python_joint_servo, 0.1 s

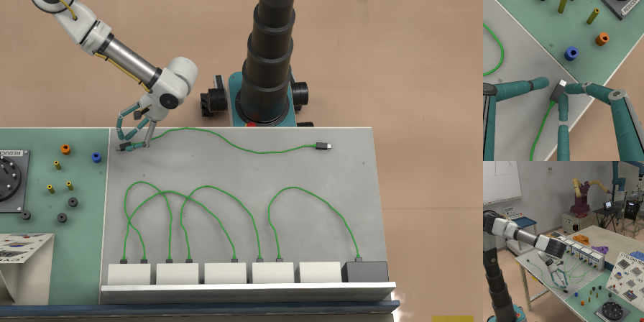R joints 62 70 -103 120 -145 88 52, 324 -453 55, 14 -56 -82, -98 -22 -1, 19, tips 0 -31 200, 8 4 200, -8 4 200. Torso joints 495. Base. Camera 1172 -298 1753, -40 8 -91, 11 99 4
arm.servo_j([1.074, 1.226, -1.797, 2.087, -2.537, 1.542, 0.916])
arm.gripper.move(0.019)
arm.move_thumb(0.000, -0.031, 0.200)
arm.move_index(0.008, 0.004, 0.200)
arm.move_middle(-0.008, 0.004, 0.200)
torso.move(0.495)
base.move(0.000, 0.000, 0.000)

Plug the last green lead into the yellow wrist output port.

arm.servo_j([1.056, 1.212, -1.798, 2.078, -2.532, 1.554, 0.948])
arm.move_thumb(0.000, -0.031, 0.199)
arm.move_middle(-0.008, 0.004, 0.199)
